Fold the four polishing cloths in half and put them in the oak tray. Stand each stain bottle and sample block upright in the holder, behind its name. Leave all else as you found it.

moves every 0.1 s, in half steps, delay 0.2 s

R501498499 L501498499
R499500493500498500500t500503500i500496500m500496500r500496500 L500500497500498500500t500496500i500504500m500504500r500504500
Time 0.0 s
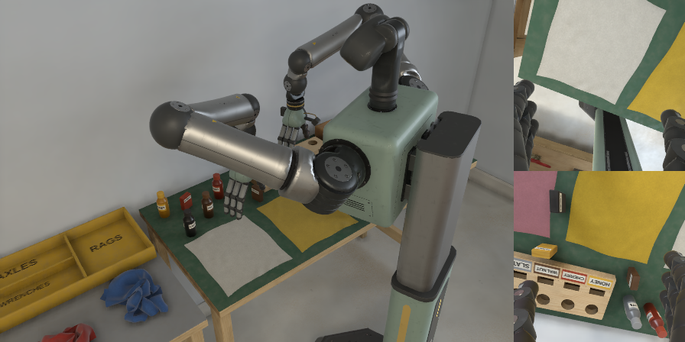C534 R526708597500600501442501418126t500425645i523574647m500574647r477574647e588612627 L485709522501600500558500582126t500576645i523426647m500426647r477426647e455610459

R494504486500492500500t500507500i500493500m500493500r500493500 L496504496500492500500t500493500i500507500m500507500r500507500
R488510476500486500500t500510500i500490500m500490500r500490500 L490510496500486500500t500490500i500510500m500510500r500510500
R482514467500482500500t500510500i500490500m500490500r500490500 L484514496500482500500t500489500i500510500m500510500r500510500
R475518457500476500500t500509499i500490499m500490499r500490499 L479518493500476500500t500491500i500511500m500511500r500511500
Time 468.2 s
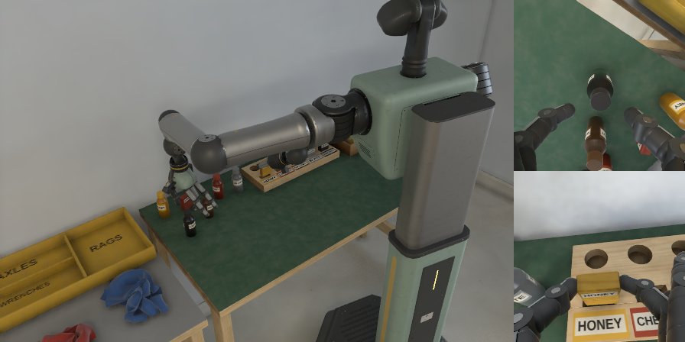C534 R497744624452558566582501558039t500470645i523584643m500527646r477577646e600688623 L430735552500600500413500548051t500535645i523399631m500467647r477397629e467649491

R501502499
hold
hold
hold
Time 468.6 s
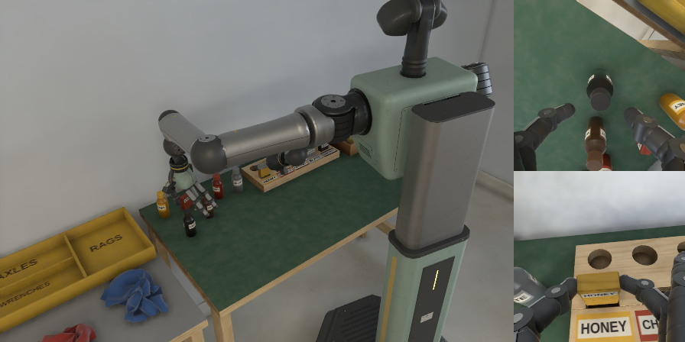C534 R496745623451557566581501559039t500470645i523584643m500527646r477577646e599687623 L430735551500600500413500548051t500535645i523399631m500467647r477397629e467649491

R504500499
R504502499
R503504497
R503504497
R504506499
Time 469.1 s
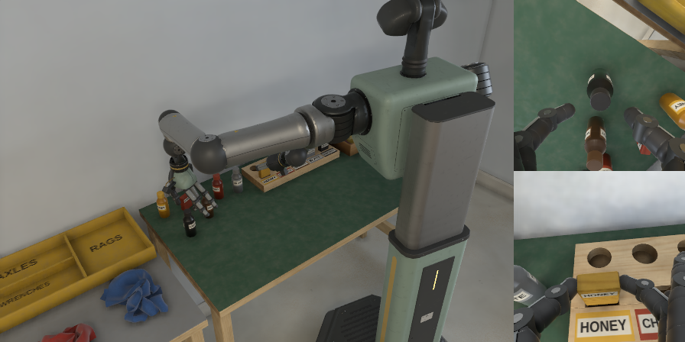C534 R496746623451557566581501559039t500470645i523584643m500527646r477577646e599687623 L430735552500600500413500548051t500535645i523399631m500467647r477397629e467649491

R503508500
R503508500
R501508499
R501508499
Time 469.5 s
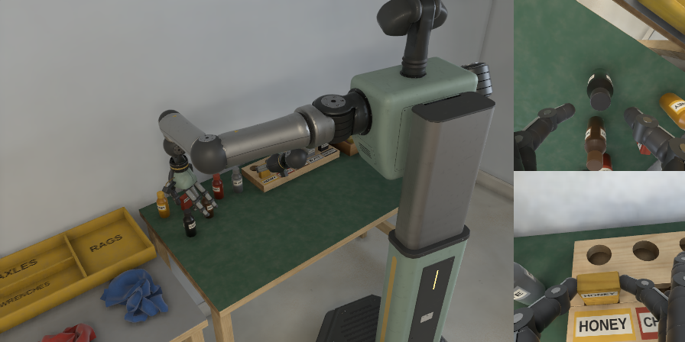C534 R496748623451557566581501559039t500470645i523584643m500527646r477577646e598687623 L430735551500600500413500548051t500535645i523399631m500467647r477397629e467649491

R503508497
R504508499
R504508499e501506496
R501506499
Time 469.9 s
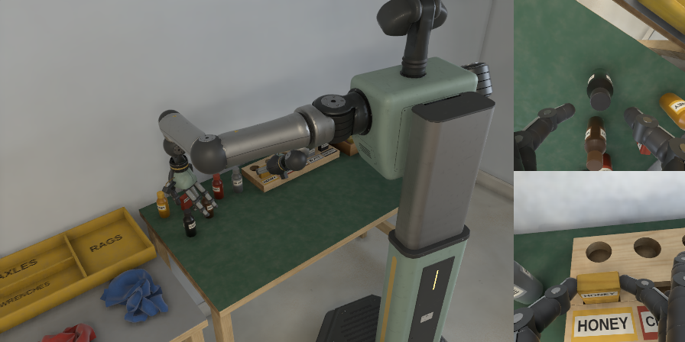C534 R496750623451557566581501559039t500470645i523584643m500527646r477577646e598687622 L430735551500600500413500548051t500535645i523399631m500467647r477397629e467649491

R503504500
R503502500
hold
R503498500
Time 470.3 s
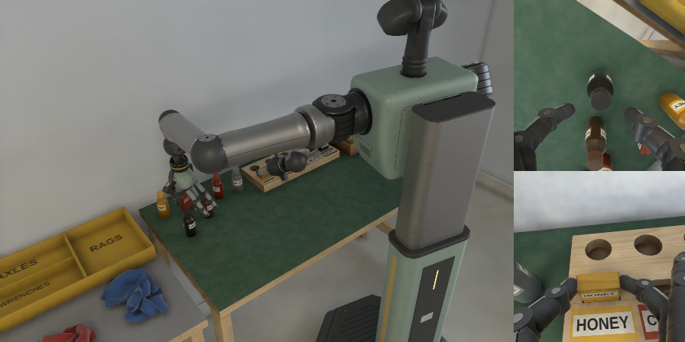C534 R496751623451557566581501558039t500470645i523584643m500527646r477577646e598688622 L430735551500600500413500548051t500535645i523399631m500467647r477397629e467648491

hold
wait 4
Rt500511498i500504498m500482495
Rt500504500i500501499m500494499
Rt500499500i500499500m500501500
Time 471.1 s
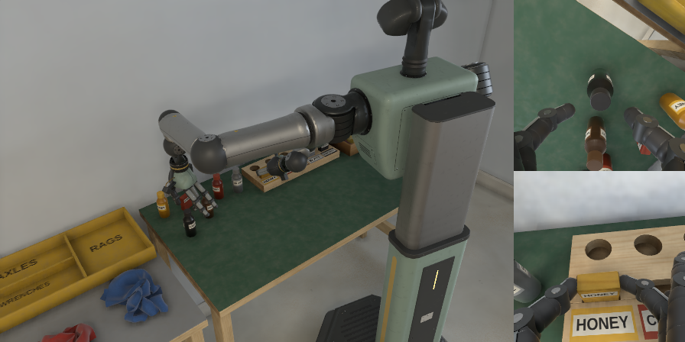C534 R496751623451557566581501559039t500470645i523584643m500527646r477577646e598688622 L430735551500600500413500548051t500535645i523399631m500467647r477397629e467648491

Ri500499501
hold
R501498499t500499500m500501500
Rt500497500i500502499m500504500r500505498
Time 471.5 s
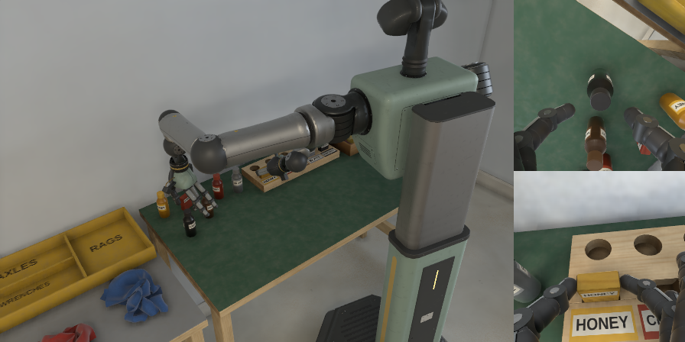C534 R496751623451557566581501559043t500468645i523584643m500529647r477577646e598688622 L430735551500600500413500548051t500535645i523399631m500467647r477397629e467648491

Rt500493500i500508495m500508500r500511494
Rt500491500i500512491m500510500r500514492
Rt500494500i500509494m500507500r500514492
Ri500511491r500513491
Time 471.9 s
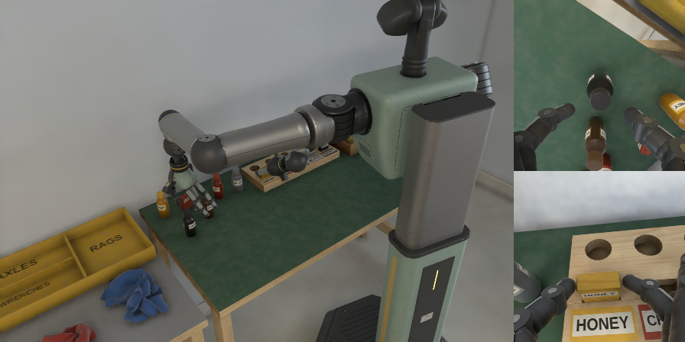C534 R496751623451557566581501559052t500464645i523589640m500534647r477584642e598688622 L430735552500600500413500548051t500535645i523399631m500467647r477397629e467648491

Rr500511492
Rt500499500
Ri500504497r500505496
hold
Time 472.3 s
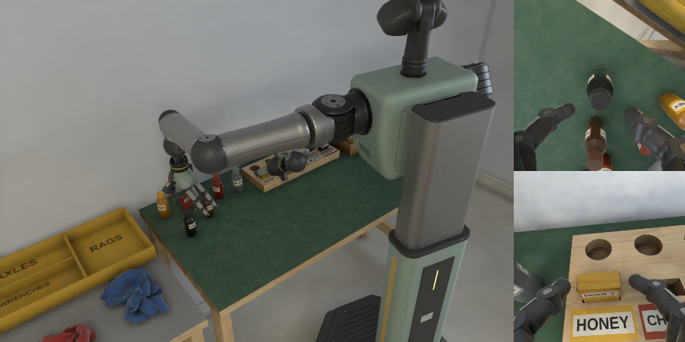C534 R496751623451557566581501559061t500460645i523600632m500539647r477599632e598688622 L430735552500600500413500548051t500535645i523399631m500467647r477397629e467648491

Ri500501499e492492497
hold
R501496499i500502498e487486496
R504490499
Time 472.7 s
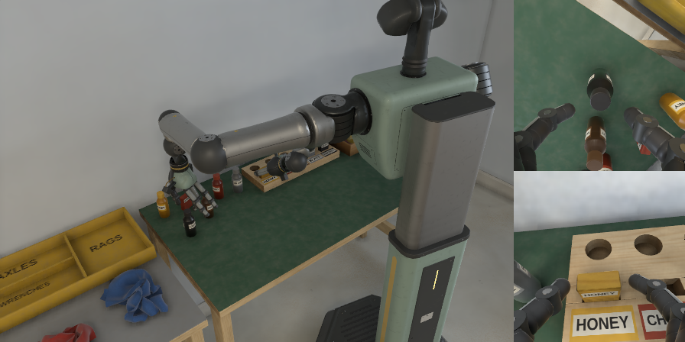C534 R496751623451557566581501559062t500460645i523601631m500539647r477603629e598687622 L430735552500600500413500548051t500535645i523399631m500467647r477397629e467648491

R504478499
R507466499
R508454500500500497500
R517450511499502499500
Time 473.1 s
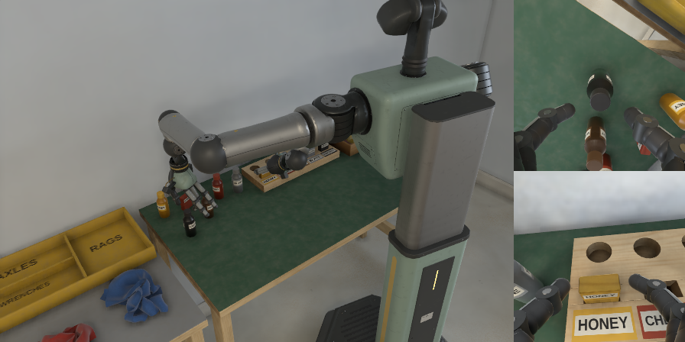C534 R496748623451557566581501559062t500460645i523601631m500539647r477603629e597686622 L430735551500600500413500548051t500535645i523399631m500467647r477397629e467648491

R528452529496504501500
R540462553493504501500
R550472568490504501500
R557474578489504503500e570512549
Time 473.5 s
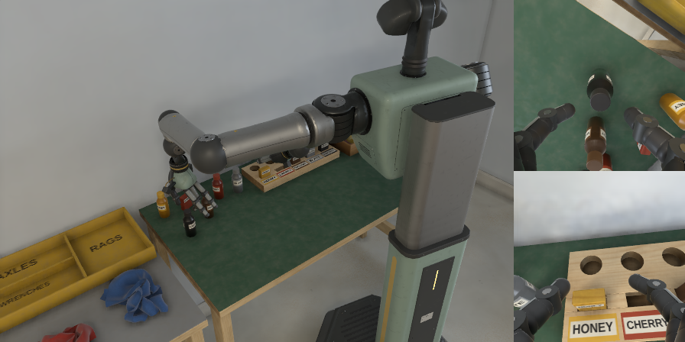C534 R500738627452559565582502557062t500460645i523601631m500539647r477603629e602687626 L430735551500600500413500548051t500535645i523399631m500467647r477397629e467648491

R561478577487506504500e573514543
R567482574489508503500e572518530
R569488567487510501500
R570494566486512500500
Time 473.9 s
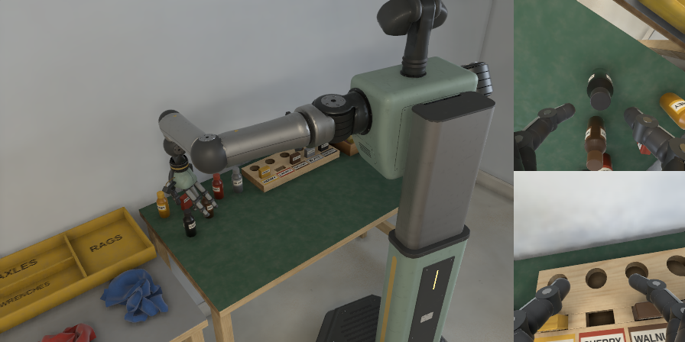C534 R513734644454564562584509554062t500460645i523601631m500539647r477603629e617690636 L430735552500600500413500548051t500535645i523399631m500467647r477397629e467648491

R573496566486512500500
R576494563486512500500
R576494560486514497500
R565498546489514497500
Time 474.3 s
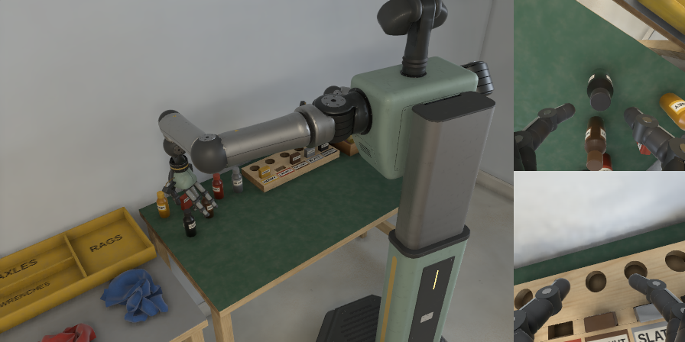C534 R529732659458570558588515545062t500460645i523601631m500539647r477603629e632696638 L430735551500600500413500548051t500535645i523399631m500467647r477397629e467648491

R551500529492512500500
R539498520493510499500e505484517
R535494519493508499500e512424561
R552494527492512500500e530394577
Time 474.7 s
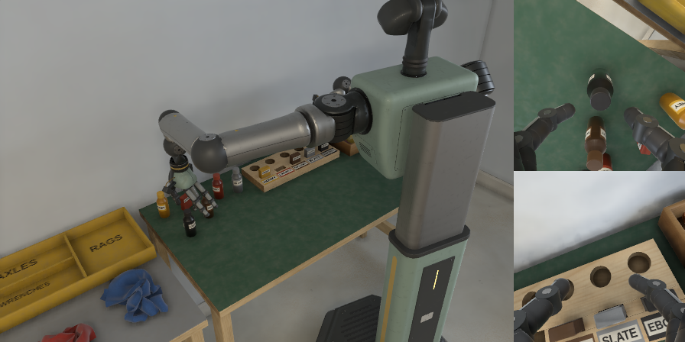C534 R542732668464575555592518536062t500460645i523601631m500539647r477603629e639702636 L430735551500600500413500548051t500535645i523399631m500467647r477397629e467648491

R579498540484518498500e550400566
R590500540482520498500e556416546
R593496538482522498500e558428533
R594496531482524498500e555434525
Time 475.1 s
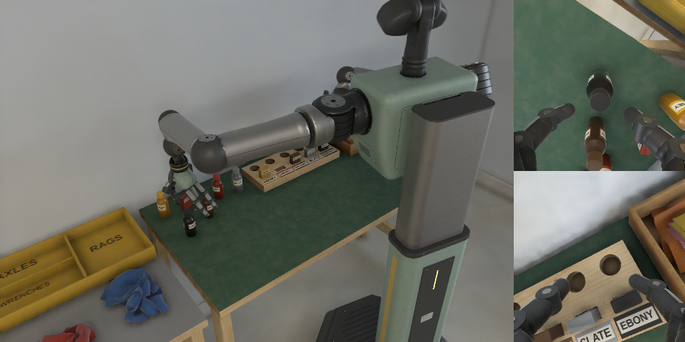C534 R555732675470580552595520524062t500460645i523601631m500539647r477603629e646684649 L430735552500600500413500548051t500535645i523399631m500467647r477397629e467648491

R596496524482526498500e555436519
R596498521482528498500e556434515
R596498518480528500500e559432509
R595498514480528500500e557436503
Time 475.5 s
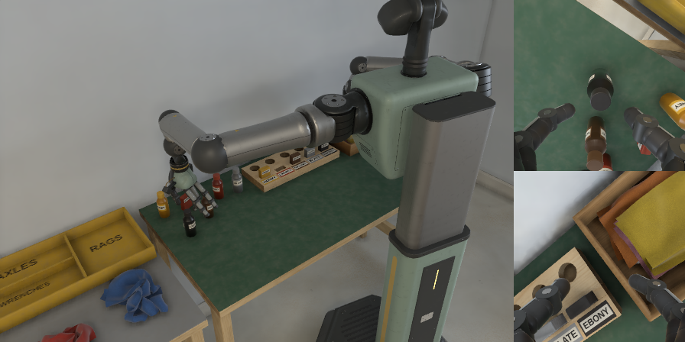C534 R576732681480587546598521503062t500460645i523601631m500539647r477603629e660669655 L430735551500600500413500548051t500535645i523399631m500467647r477397629e467648491

R593496507482528498500e550438499
R591496498480530500500e548440495
R586496491480532500500e550446493
R585496490480532500500e545454489
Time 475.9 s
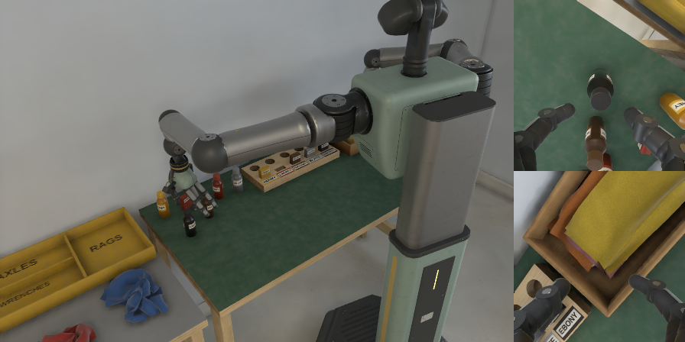C534 R596732683490592537596519478062t500460645i523601631m500539647r477603629e673655656 L430735552500600500413500548051t500535645i523399631m500467647r477397629e467648491

R585496490480532500500e547456485 Le497496503
R581496482480532500500e543458483 L503500500
R577496475480534500500e541458482 L501504499
R567496468482532501500e540462481 L500508500
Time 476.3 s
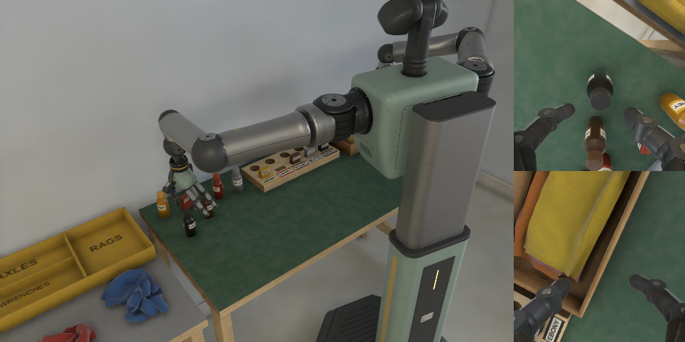C534 R614731680497597525587515453062t500460645i523601631m500539647r477603629e685644653 L430735552500600500413500548051t500535645i523399631m500467647r477397629e467648491

R563496464482532501500e534468481 L500514500
R560498464482530501500e536478479 L499518499
R554498467483526500500e537494481 L499520499
R544498471486522500500 L500518500
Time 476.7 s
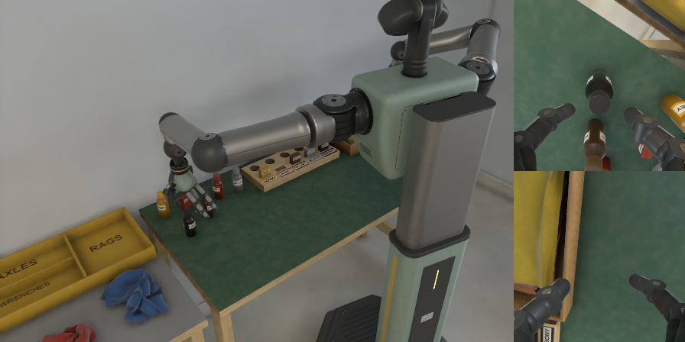C534 R629731673500599511572508431062t500460645i523601631m500539647r477603629e694636649 L430738552500600500413500548051t500535645i523399631m500467647r477397629e467648491

R536498476489518500500 L503516500
R527498485493514501500 L503514500
R518498490496508501500 L501510499500498500500
R510500493497504500500
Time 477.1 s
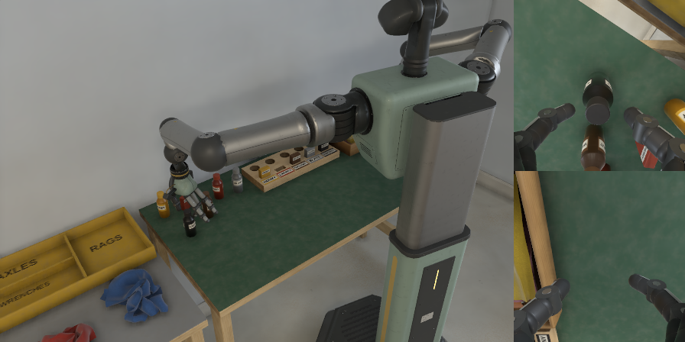C534 R637731667501600502561501420062t500460645i523601631m500539647r477603629e702636644 L429742552500600500413500548051t500535645i523399631m500467647r477397629e466648493

hold
hold
Li500498498
R503498500 Lt500496500m500504500
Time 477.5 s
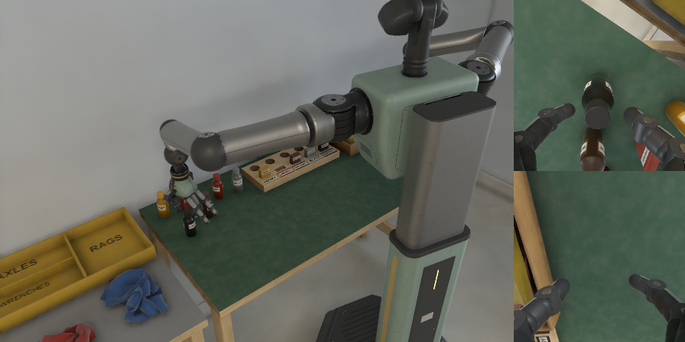C534 R639731666500600500558500419062t500460645i523601631m500539647r477603629e704637643 L429743552500600500412500548051t500535645i523399631m500467647r477397629e466649493

Lt500493500m500507500
Lt500490500m500510500
Lt500488500m500512500
Lt500497500m500502500
Lt500495499i500498498m500508498r500502502
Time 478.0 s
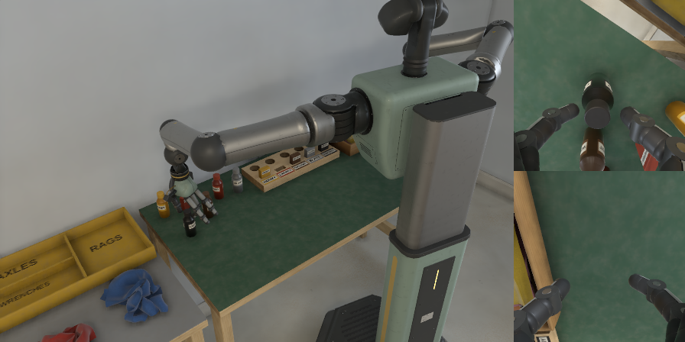C534 R639730666500600500558500419062t500460645i523601631m500539647r477603629e704637643 L429743552500600500412500548040t500530645i523400632m500472647r477397629e466649493

Lt500489497i500501501m500517494r500506505
Lt500483494i500504503m500525490r500506505
Lt500485495i500506505m500520492r500506505
L503498500t500485495i500507505m500520492r500506505
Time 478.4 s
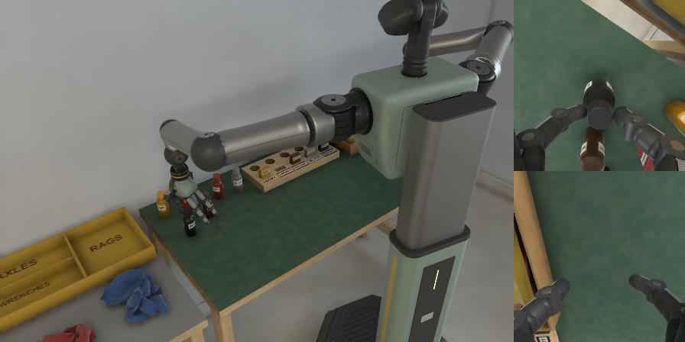C534 R639730666500600500558500419062t500460645i523601631m500539647r477603629e704637643 L429743552500600500412500548023t500523644i523401632m500482645r477399630e466649493

Li500507505r500506505
Lr500507505
Li500505503m500521491
hold
